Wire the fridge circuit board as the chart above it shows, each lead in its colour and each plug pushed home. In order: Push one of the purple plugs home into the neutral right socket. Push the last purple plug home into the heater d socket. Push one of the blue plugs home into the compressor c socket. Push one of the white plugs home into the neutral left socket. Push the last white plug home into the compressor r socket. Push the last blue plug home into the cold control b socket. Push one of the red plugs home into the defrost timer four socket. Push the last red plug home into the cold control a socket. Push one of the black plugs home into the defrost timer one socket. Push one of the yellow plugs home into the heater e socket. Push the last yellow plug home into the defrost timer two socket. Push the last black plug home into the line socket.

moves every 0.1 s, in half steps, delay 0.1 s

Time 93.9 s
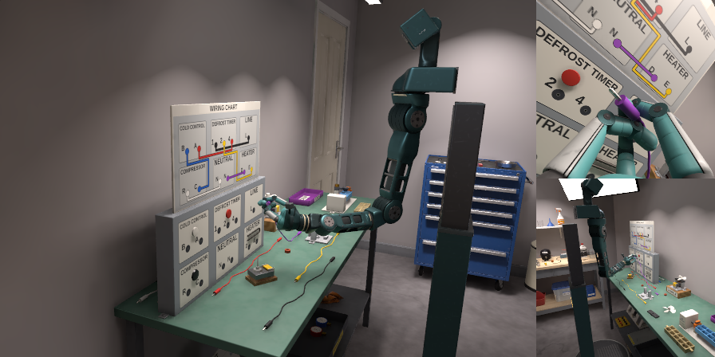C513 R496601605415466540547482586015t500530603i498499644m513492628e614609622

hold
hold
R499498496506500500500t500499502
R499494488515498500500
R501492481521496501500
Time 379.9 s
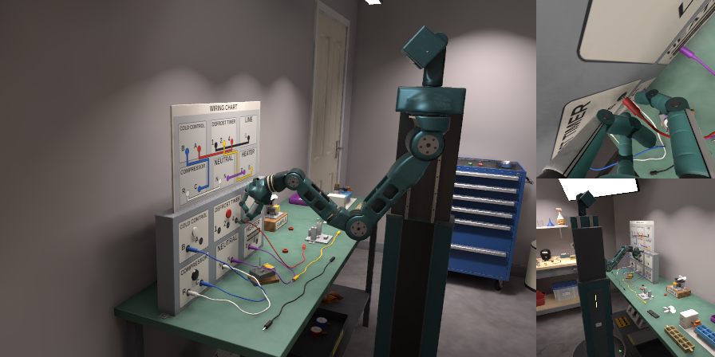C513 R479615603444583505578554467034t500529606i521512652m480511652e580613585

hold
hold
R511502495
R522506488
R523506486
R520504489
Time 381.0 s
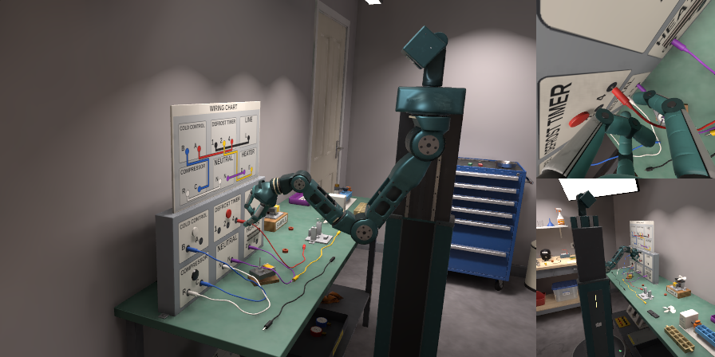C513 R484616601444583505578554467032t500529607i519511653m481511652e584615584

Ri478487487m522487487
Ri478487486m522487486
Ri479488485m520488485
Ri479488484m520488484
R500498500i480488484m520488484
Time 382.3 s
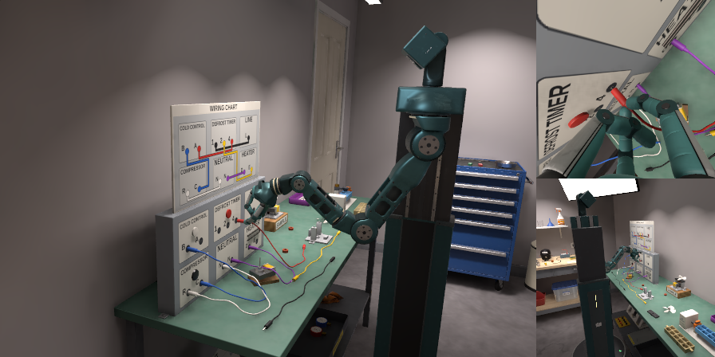C513 R484617601444583505578554467016t500529606i509505648m492505648e584615584

R484502508
R482502509
R482500509500502502500
R482500509
R482500509
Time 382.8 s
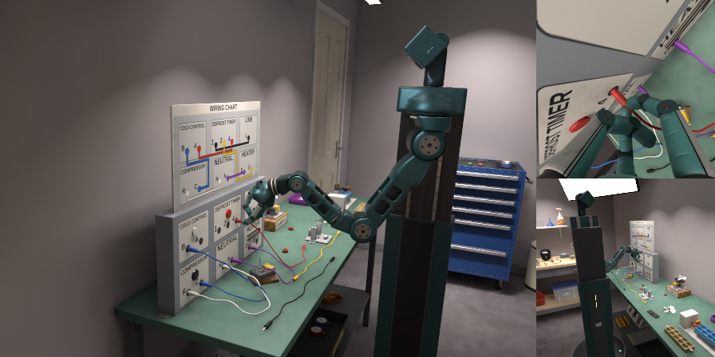C513 R482617601445583505578554467016t500529606i509505648m492504648e582614584

R482500511
hold
hold
R482500509502500501500
hold
hold
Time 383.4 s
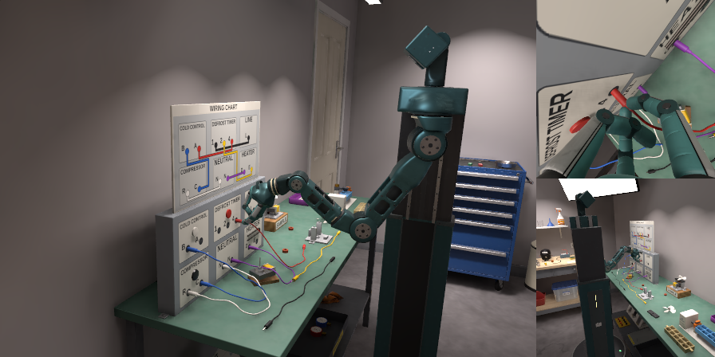C513 R482617601445583506578554467016t500529606i509505648m493504647e582614584

R497500503
R508500498
R507502496
hold
R508498498
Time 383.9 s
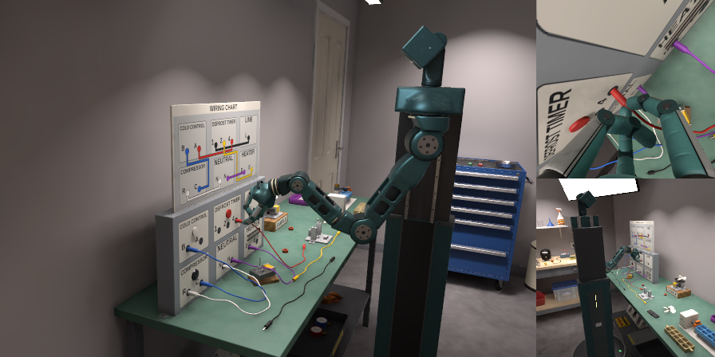C513 R483617601444583506577554467016t500529606i509505648m493504647e584615583

hold
Ri486492491m512493492
R505500497i511506498m489506499
R506500499
Ri511506498m489506498
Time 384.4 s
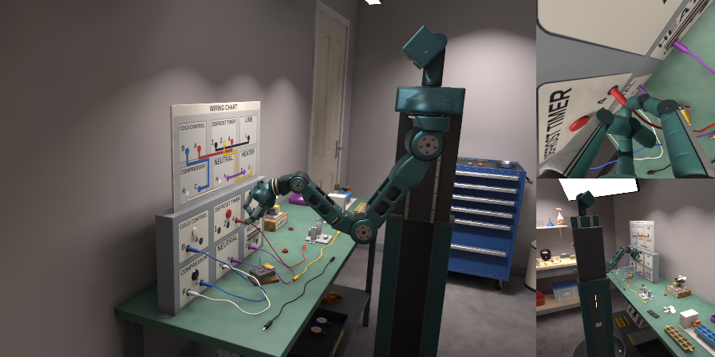C513 R483617601444583506577555467017t500529606i510506648m492505647e584615583

Ri509505501m490506502
Ri502501505m497502505
Ri497498504m502499504
Ri495497504m504498504
Ri497498502m503498502
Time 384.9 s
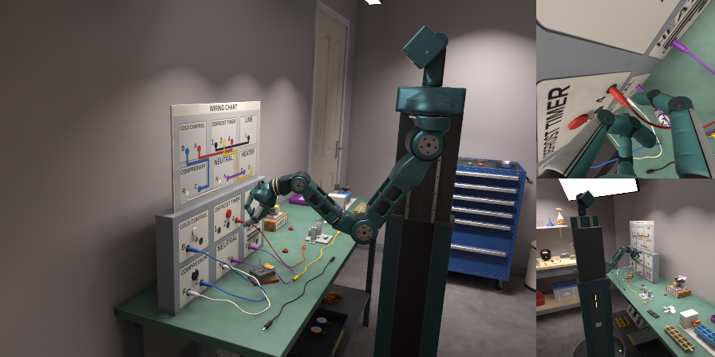C513 R483617601444583506577554467033t500529606i520511650m481511650e584615583

Ri499499502
Rm500500501
hold
hold
R513476495
R531456490500504500500
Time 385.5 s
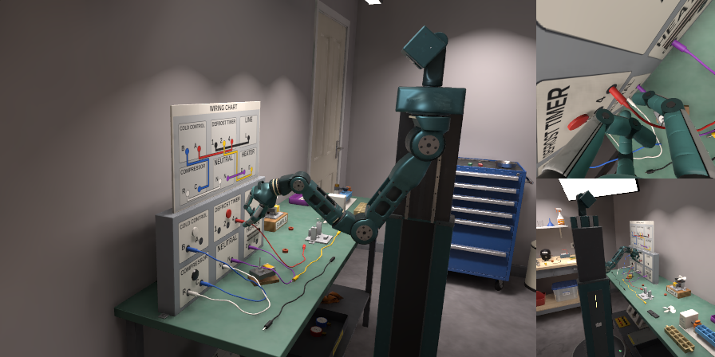C513 R484617601444583506577554467030t500529606i518510652m482510652e584615583

R556458502497516497500
R577480519492530494500
R582514545490544494500
R577540565490554492500
R571554575492560492500
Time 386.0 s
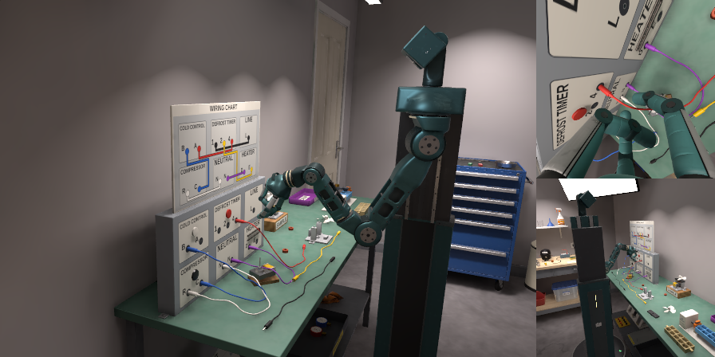C513 R501612607450585515568550446030t500529606i518510652m482510652e590619582

R569556577496562493500
R567558576500562494500
R567558576503562495500
R567558576509560494500
R567558576512558491500
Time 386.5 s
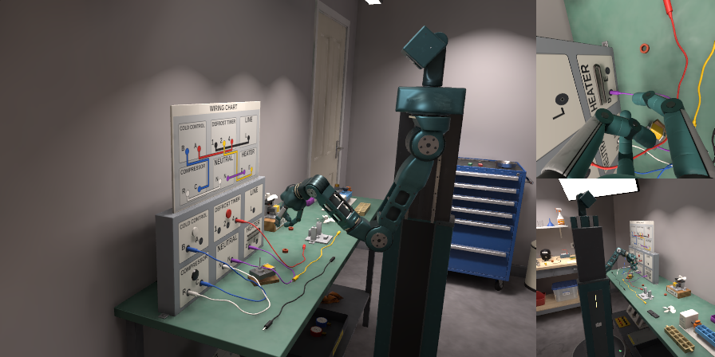C513 R520628628469588537529546416030t500529606i518510652m482510652e598622582

R566556574518558489500
R566556572522554488500
R560562563524546488500
R551564553523536486500
R531558533516522490500
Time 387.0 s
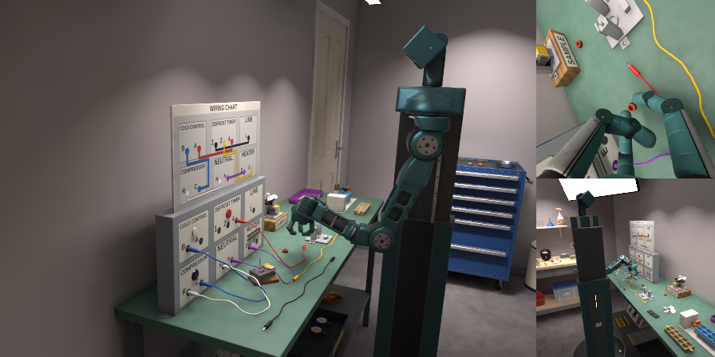C513 R538643647500580560494560420030t500529606i518510652m482510652e600622584

R514546513507510496500
R503526503
R500508500
hold
hold
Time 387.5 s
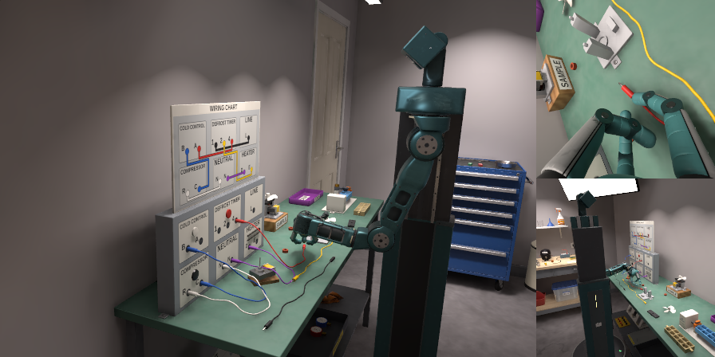C513 R542651651508576564490564424030t500529606i518510652m482510652e599622584

R502508514
R503518528
R505524534
R505526530
R503528520
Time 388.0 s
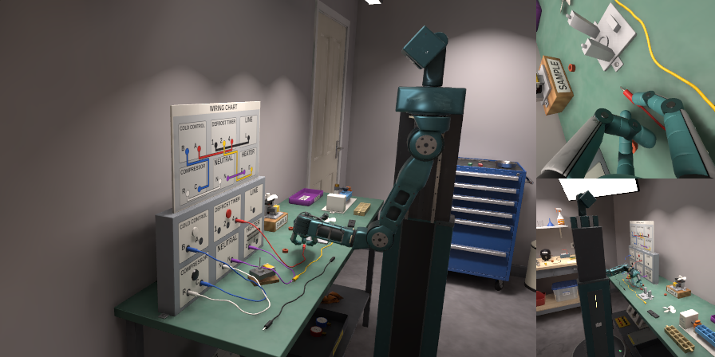C513 R542655656508577564490564424030t500529606i517510652m482510652e599622586

R502530508
R500518502
R500506500
Ri501500501
Ri501501502m499501502
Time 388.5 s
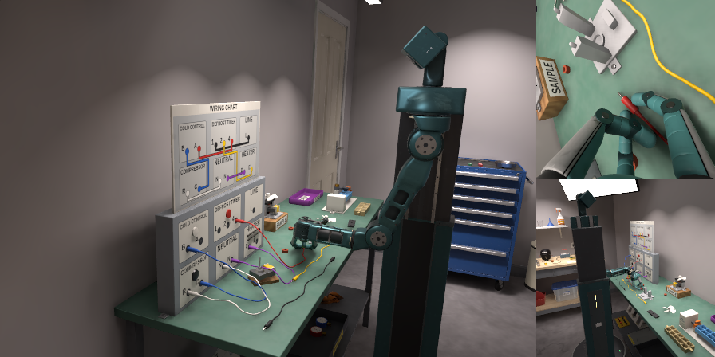C513 R542660658507576564490565424029t500529606i516509652m483510652e599621586

Ri491495501m509495501
Ri478487486m518489492
Ri480488486m516491492
R502504500500500498500i484492487m512495493
Ri488494491m512495493
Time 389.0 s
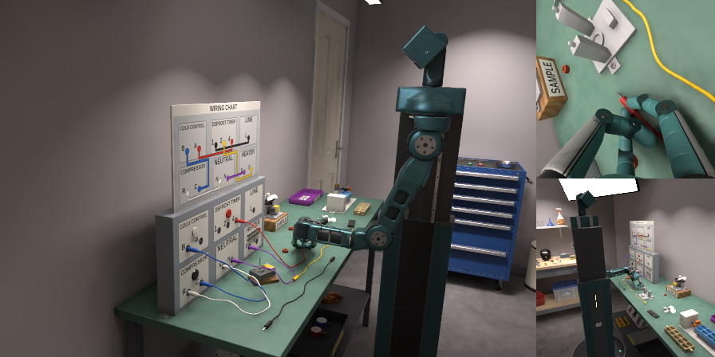C513 R542660658507576564491564424020t500529606i509505649m488507652e599622586

Ri488495492m512495493
Ri488495493m512495494
hold
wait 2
R502500500
R502496500
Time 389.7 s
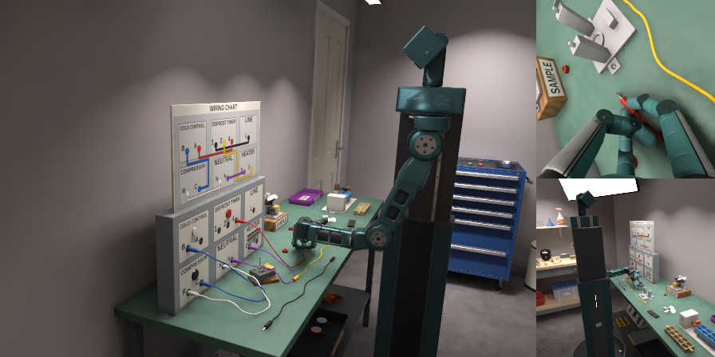C513 R543660658508576564491564424020t500529606i509505649m487507652e599622586

R500494500
R500492498
R500488498
R500482500
R500478500
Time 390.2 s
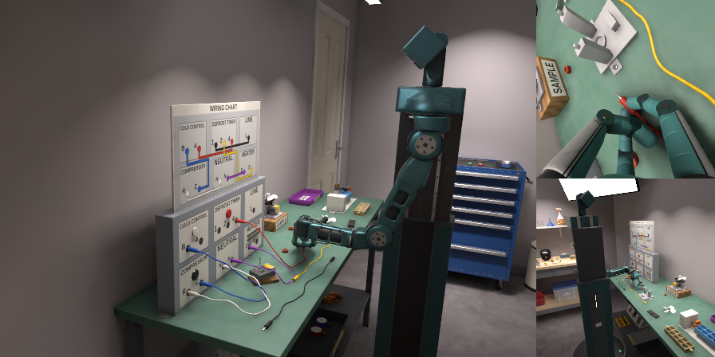C513 R543658658508577564491564424020t500529606i509505649m487507652e599622586

R500476500
R500480500
R500486500
R500492500
hold
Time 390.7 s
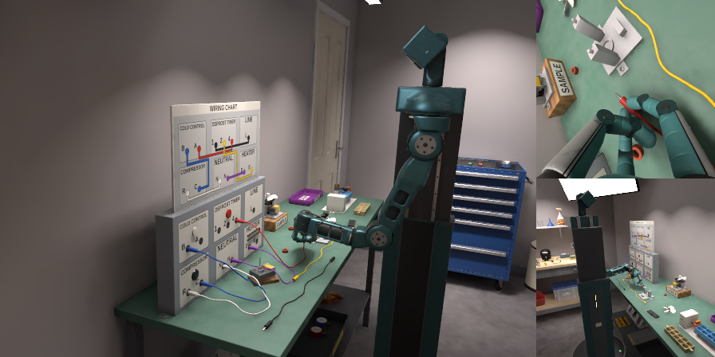C513 R543653658508577564491564424020t500529606i509505649m487507652e599622586

hold
R498476486508498500500
R499448471514494498500
R501424456518494497500
R501408448518494497500
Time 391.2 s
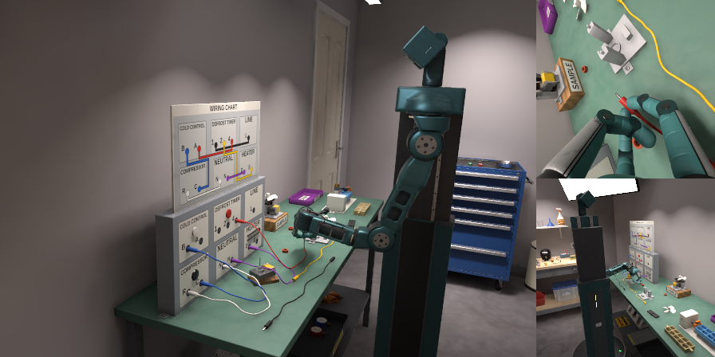C513 R542643653506571570494571430020t500529606i509505649m487507652e601623583

R499400440518494499500
R497402439516494500500
R494406436514492498500
R491406432512490499500
R489410426510488499500
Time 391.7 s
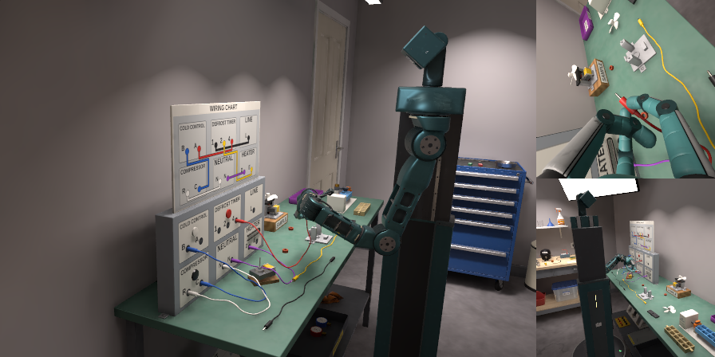C513 R541616636501560580499580440020t500529606i509505649m487507652e600623578

R486414421508486500500
R481418418504482501500
R479422417502480500500
R476426415502480500500
R473430410502478500500
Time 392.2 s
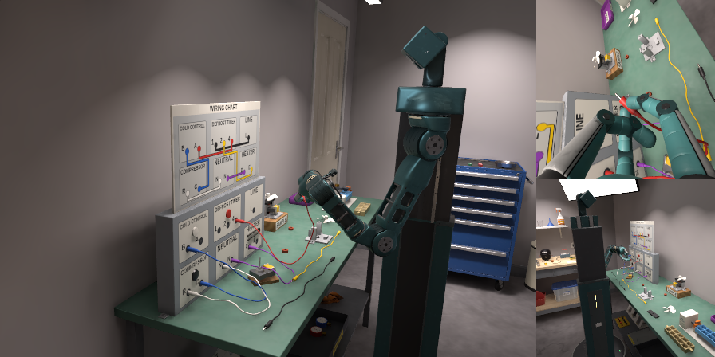C513 R535594613487556582509583444020t500529606i509505649m487507652e593619569

R470438407500476500500
R465446404500474500500
R458454401500472500500
R454464400500470500500
R450472399500468500500
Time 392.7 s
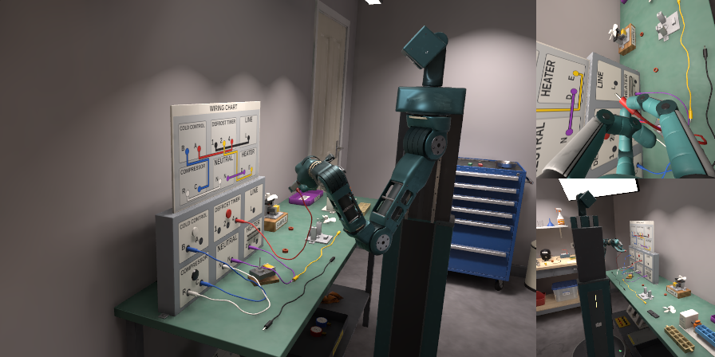C513 R525580587468556576523583448020t500529606i509505649m487507652e585612554

R448476400498468500500
R446486400498466499500
R440496404498464499500
R432512412495464497500
R426530422494466493500
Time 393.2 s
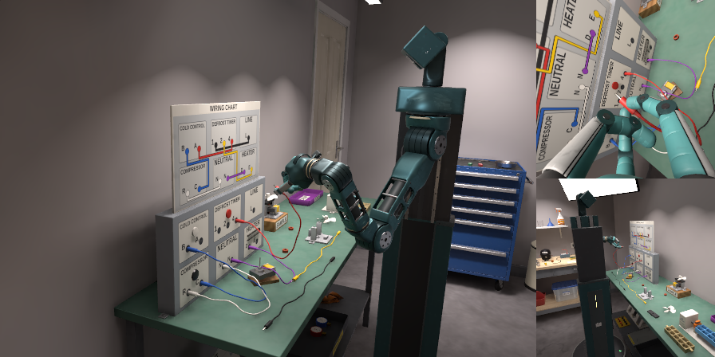C513 R508578560447558561539581457020t500529606i509505649m487507652e582607544

R419546434493468489500
R414558448493470487500
R414568462490472486500
R414576472490474484500
R416580484487476483500
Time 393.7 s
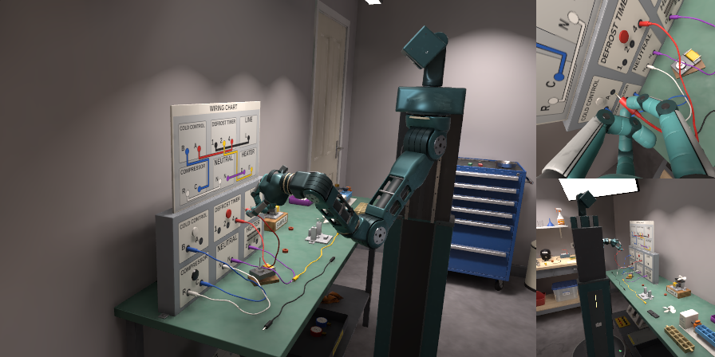C513 R486594546441569542559572464020t500529606i509505649m487507652e576603545

R417584497485476483500
R419582506485480483500
R425572513486486485500
R441552519489492490500
R457532519
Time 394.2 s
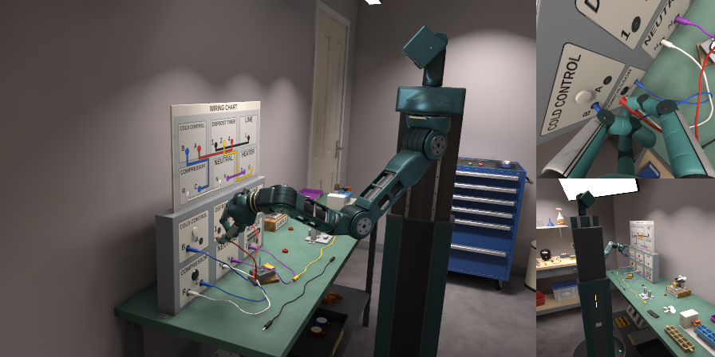C513 R466613546447581525574559467020t500529606i509505649m487507652e567598551

R477516514498498500500
hold
hold
hold
R500500500
R500500500
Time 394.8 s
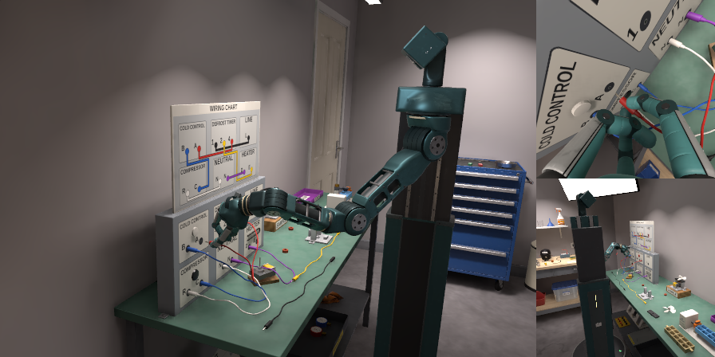C513 R463615548446581524574559467020t500529606i509505649m487507652e566597552

hold
hold
R495496505497500497500
R488492511496500493500
R486494510497500495500
R487500505
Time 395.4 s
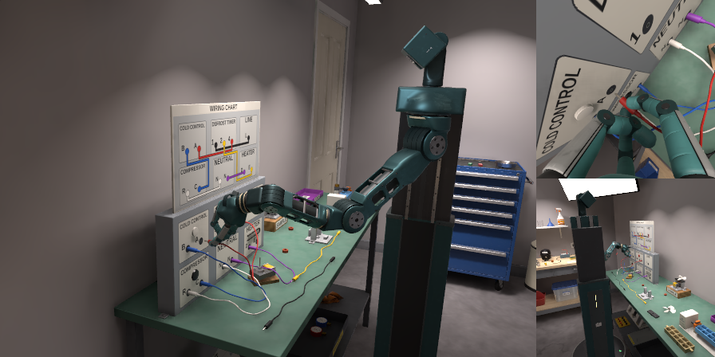C513 R461614549449583522576556466020t500529606i509505649m487507652e563594553

R490504502
R492502500500500500500
R494502500
R494500501
R495500503
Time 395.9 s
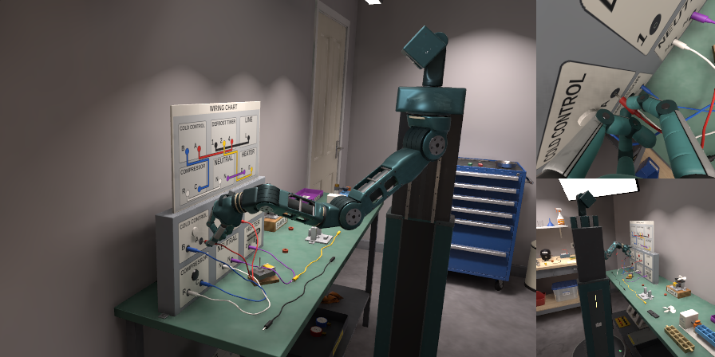C513 R459615549449583522576555466020t500529606i509505649m487507652e562592553

hold
R496500501
R496498501
hold
hold
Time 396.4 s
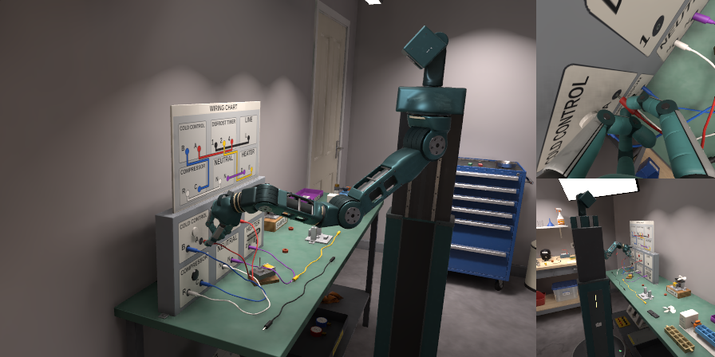C513 R458615550449583522576555466020t500529606i509505649m487507652e561592553

hold
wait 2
Ri490494497m507496499
Ri481489485m519489487
hold
hold
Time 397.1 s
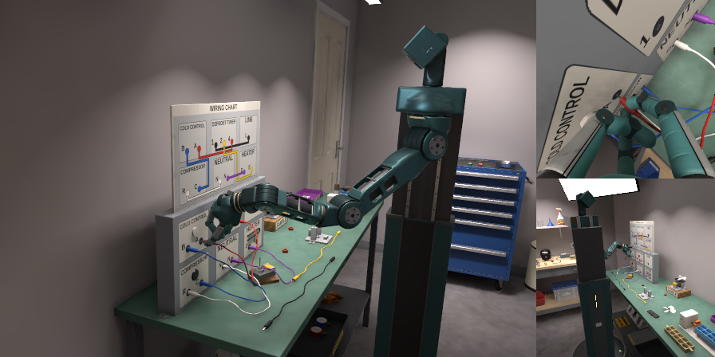C513 R458615550449583522576555466019t500529606i508505650m487507653e561592553

hold
Rm518490488
hold
hold
hold
R496500501
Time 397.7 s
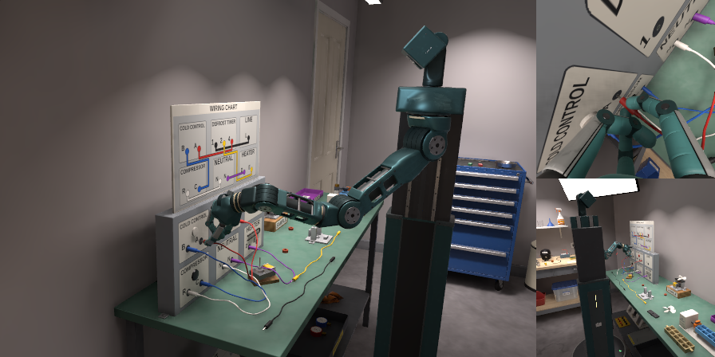C513 R458615550449583522576555466019t500529606i509505649m487507652e561592553

R494498501
R491498504
R491500504
R491500504
hold
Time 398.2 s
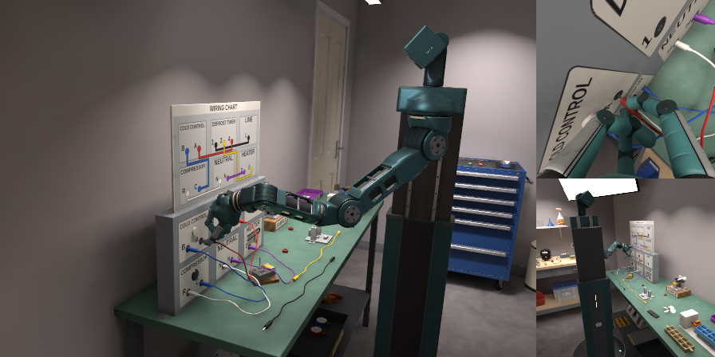C513 R458615550450584522576555466019t500529606i509505649m488507651e560591553

hold
hold
hold
hold
hold
R493498504
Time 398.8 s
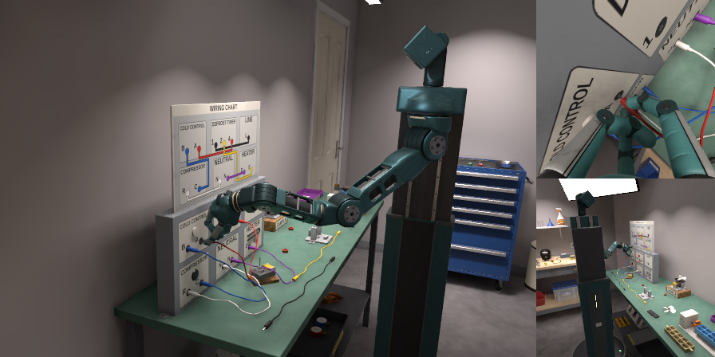C513 R457615550450584522576555466020t500529606i509505649m488507651e560590553

hold
hold
R492502502
hold
R495502503
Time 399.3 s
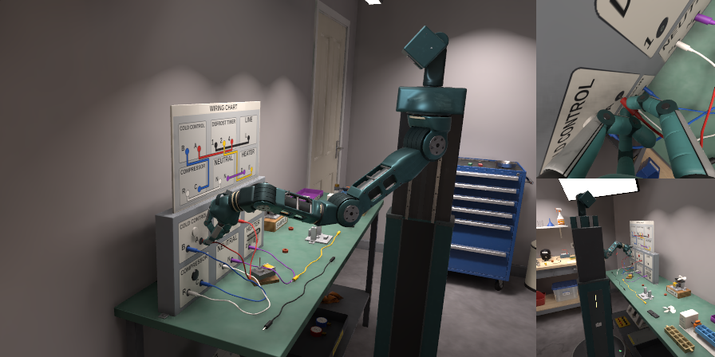C513 R457615550450584522576555466019t500529606i509505649m488507651e560590553

R495502505
R494502508
hold
R496500507
R495498505
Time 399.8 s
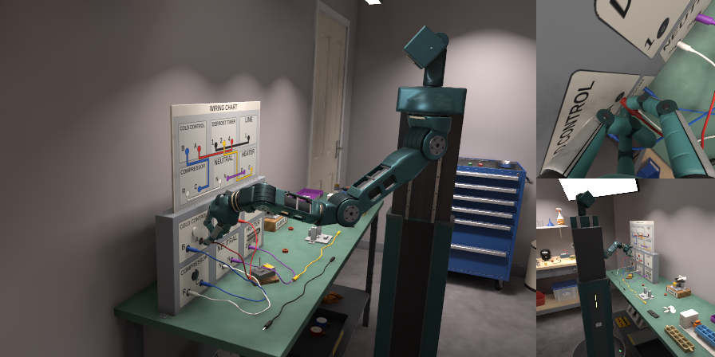C513 R457615550450583522576555466019t500529606i509505649m488507651e560590554

hold
R493496504
R493498504
R493500504
hold
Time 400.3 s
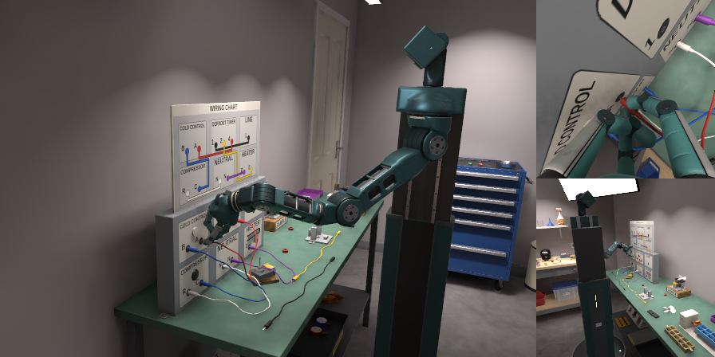C513 R456615550450584522576555466019t500529606i509505649m488507651e560590553

hold
R497498503
R500498500
hold
hold
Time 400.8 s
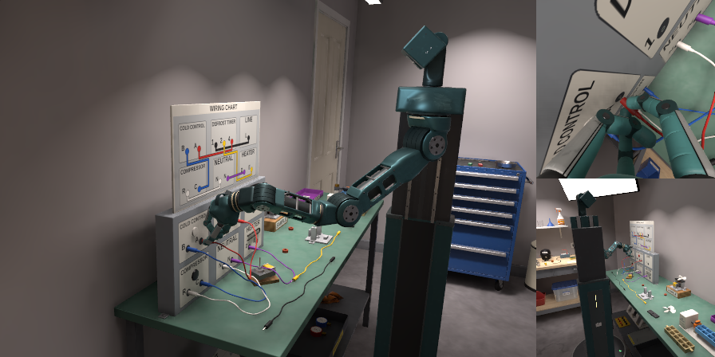C513 R457615550450583522576555466019t500529606i509505649m488507651e560590553

Ri488493491m510494494
Ri511506498m488507499
Rm489506498
Ri511506498m489506498
Ri510506502m495503501
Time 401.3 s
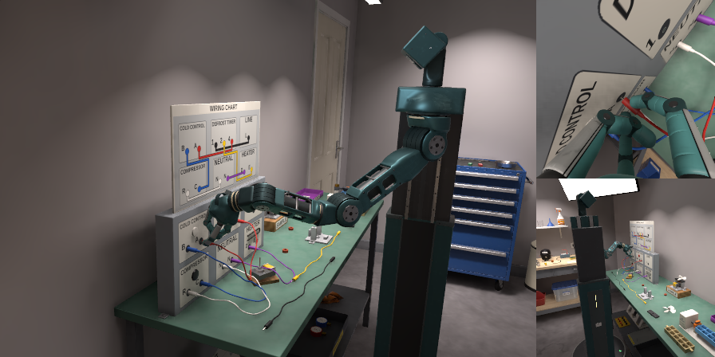C513 R456615551449583522576555466033t500529606i518510646m479512649e560590553

Ri503502504m501499502
Ri499500505m504498503
Ri497498504
hold
hold
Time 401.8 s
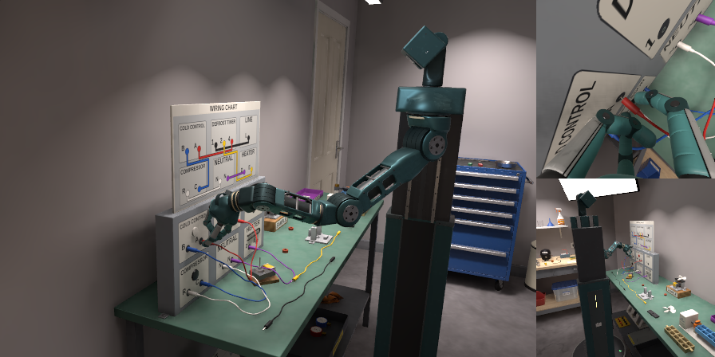C513 R456615550449583522576555466033t500529606i520511652m481511652e560590553

hold
R511504493
R522506488
R524506488
R518504489
R509504494
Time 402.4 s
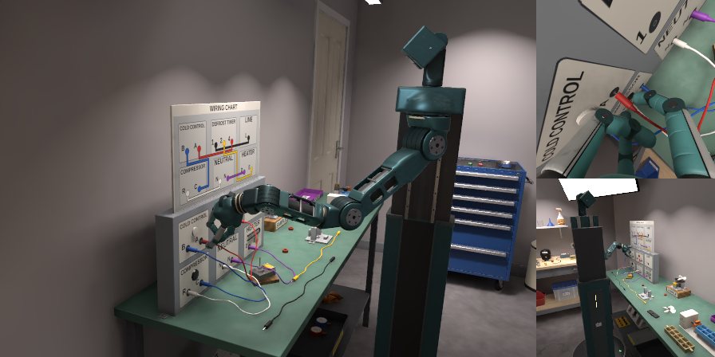C513 R460616548449583522576555466033t500529606i519511652m481511652e563594553

hold
hold
Ri484491496m516491496
Ri478487487m522487487
Ri478487486m522487486
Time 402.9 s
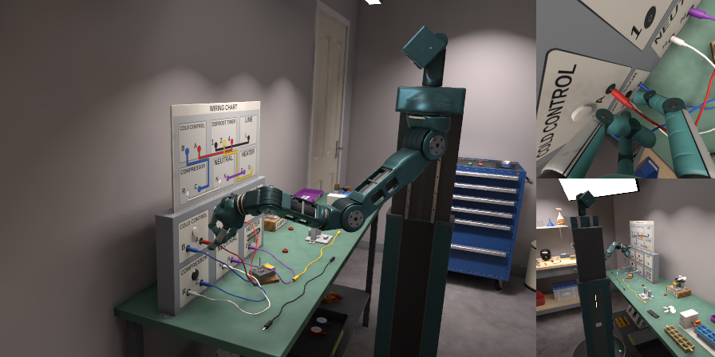C513 R461616548449583522576555466023t500529606i513507651m487507651e563594552

Ri479488484m520488484
Ri480488483m520489483
R500500500
hold
hold
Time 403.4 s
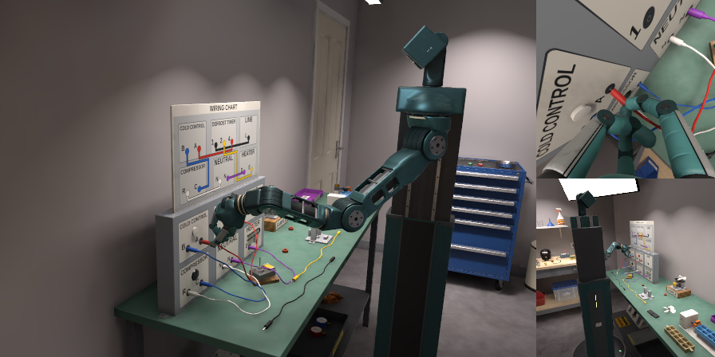C513 R461616548450583522576555466014t500529606i507504647m493504647e563594552

hold
R496502501
R495504503
R493504504
R487504507
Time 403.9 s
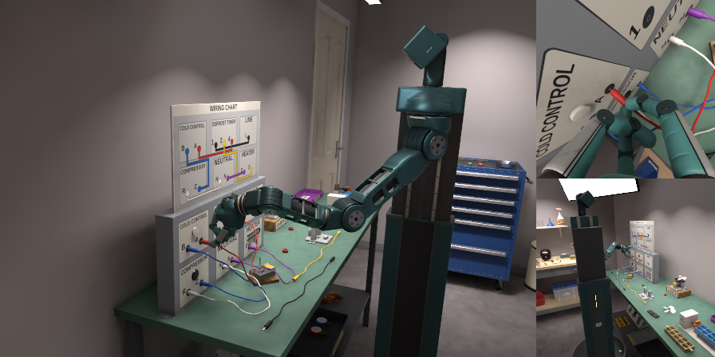C513 R461617548449583522576555466014t500529606i507504647m493504647e563594552

R482504511
R478504512
R475502515502502501500
R472502520503504503500
R472502521501504504500
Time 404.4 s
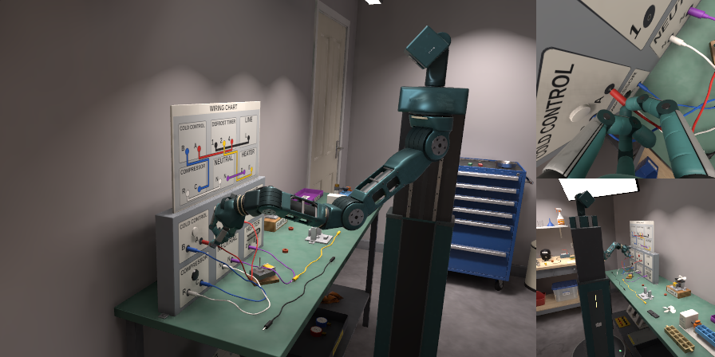C513 R461617548450584523576555466015t500529606i508505647m493504647e562592552

hold
R476502519500502502500
hold
hold
R476502519
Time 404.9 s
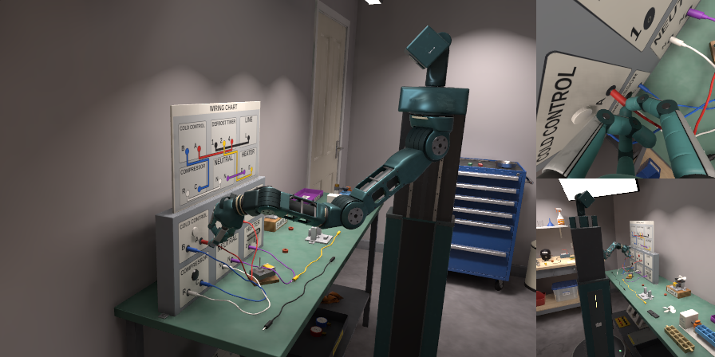C513 R460616548450583524575555465015t500529606i508504647m492504647e561592552

R481500515
R481500513
R478502512
R478506512
hold
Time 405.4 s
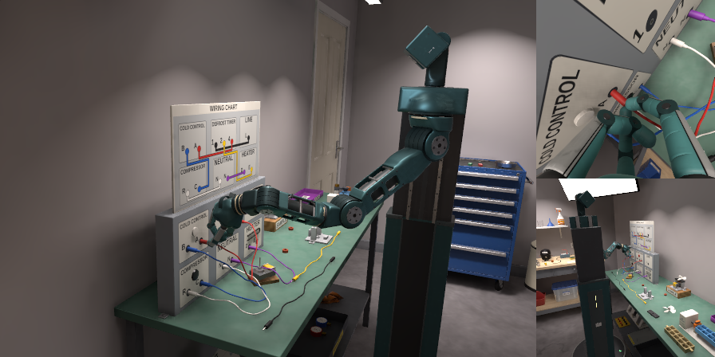C513 R459616549450583524575555464015t500529606i508504647m492504647e561591552

R479508514
R479510516
R480508520
hold
R480504520
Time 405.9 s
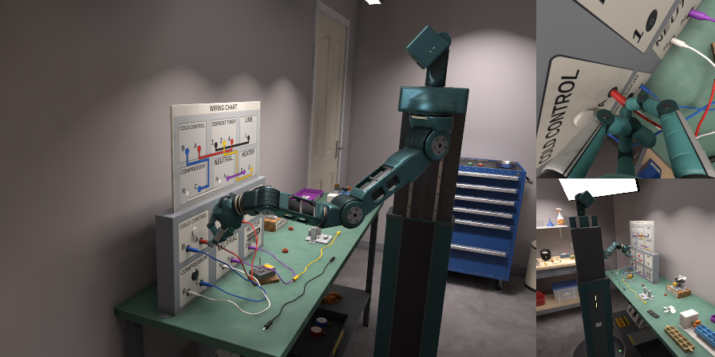C513 R460616549450583524575556464015t500529606i508504647m492504647e561591552

R478502520
R478502518
R477500516
R477502516
R477504516
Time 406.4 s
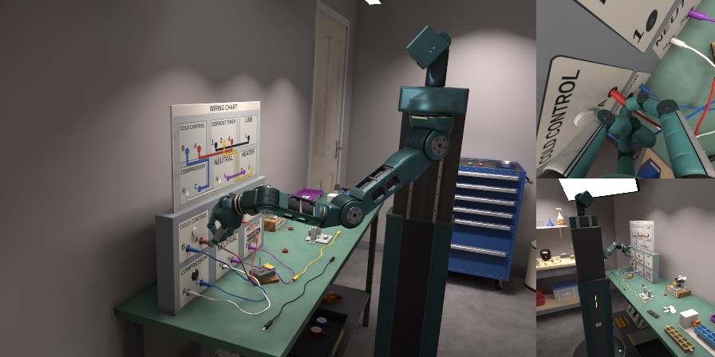C513 R459616549450583524575555464015t500529606i508504647m492504647e561591552

R477506516
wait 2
R492506508
R504506499
R506506499
hold
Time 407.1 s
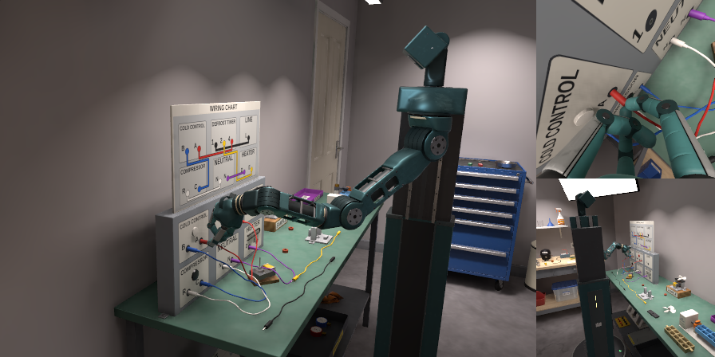C513 R460616549449583524575556464015t500529606i507504647m493504647e562593552

R506504499
hold
Ri498499497m503498497
Ri511506498m489506498
hold
